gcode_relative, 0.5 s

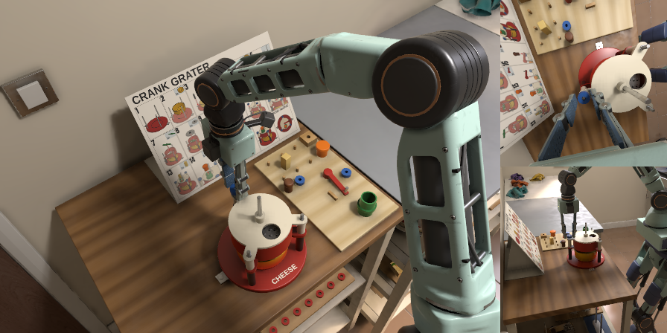R 531 -2 167, 0 -1 -100, -100 -1 0, 33. Base. Camera 48 268 889, 54 -35 -77, -59 -81 -5

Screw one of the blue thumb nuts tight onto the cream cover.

G91 G1 X0.3 Y0.3 Z-0.3 A0.7 B0.5 C55.7 S33.4
